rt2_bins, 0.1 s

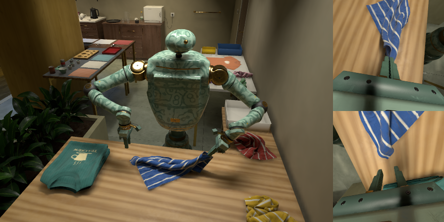R 326 -261 940, 1 2 -100, 100 0 1, 32. L 341 221 944, 7 -57 -82, -100 1 -9, 2. Base. Camera 1337 131 1801, -85 -13 -51, -15 99 0

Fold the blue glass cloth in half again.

0 129 129 129 128 128 128 181 128 128 128 128 128 128 255 128 128 128
